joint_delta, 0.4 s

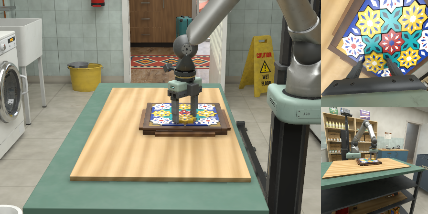R joints 46 34 -25 111 22 40 50, 231 -440 58, 0 0 -100, -70 71 0, 72. Torso joints 510. Camera 1588 -478 529, -95 -3 -31, -3 100 -1

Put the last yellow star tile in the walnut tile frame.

R497505499500497497500515
